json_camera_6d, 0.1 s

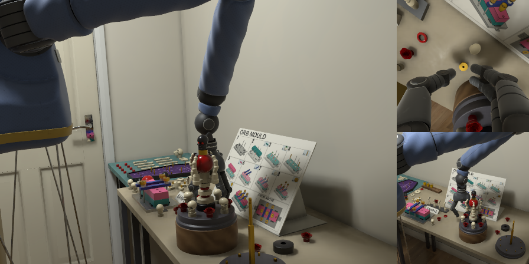R 37 231 1361, 4 99 15, 83 5 -56, 31, tips 0 -27 176, 15 26 178, -15 26 178. Base. Camera 505, -5 -99 -15
{"arm": {"position": [0.037, 0.231, 1.361], "rotation": [0.557, -0.151, 0.817, 0.830, 0.053, -0.556], "gripper": 0.031, "thumb": [0.000, -0.027, 0.176], "index": [0.015, 0.026, 0.178], "middle": [-0.015, 0.026, 0.178]}, "base": [0.000, 0.000, 0.000]}

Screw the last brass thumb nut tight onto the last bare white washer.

{"arm": {"position": [0.037, 0.234, 1.362], "rotation": [0.537, -0.151, 0.830, 0.843, 0.050, -0.536], "gripper": 0.031, "thumb": [0.000, -0.027, 0.177], "index": [0.015, 0.026, 0.178], "middle": [-0.015, 0.026, 0.178]}, "base": [0.000, 0.000, -0.001]}
